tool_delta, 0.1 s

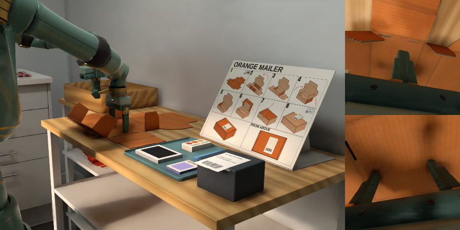R -201 360 1412, 1 100 0, -59 0 80, 90. L -302 261 1530, 5 100 3, 80 -6 59, 0. Base. Camera 375, 0 22 98, 100 0 0

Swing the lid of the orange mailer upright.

R501499508501500500501 L499558501494500500500 B500500500
